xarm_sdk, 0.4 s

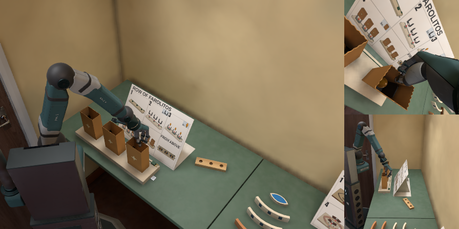R 153 -379 168, -31 6 -95, 59 -77 -25, 1, tips 16 38 125, 24 54 125, 7 54 125. Base. Camera -937 -309 1451, 70 -14 -70, -18 -98 2
arm.set_servo_cartesian([153.3, -379.0, 167.9, -165.4, 11.8, 40.7])
arm.set_gripper_position(5)
arm.move_thumb(15.5, 38.2, 125.1)
arm.move_index(24.1, 53.6, 125.3)
arm.move_middle(6.6, 54.0, 124.8)
base.move(0.0, 0.0, 0.0)

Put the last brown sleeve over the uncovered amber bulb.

arm.set_servo_cartesian([153.3, -379.0, 167.9, -165.3, 11.8, 40.7])
arm.set_gripper_position(266)
arm.move_thumb(15.5, 24.1, 124.0)
arm.move_index(24.1, 68.4, 125.3)
arm.move_middle(6.4, 69.2, 125.1)
base.move(0.3, 0.0, 0.0)
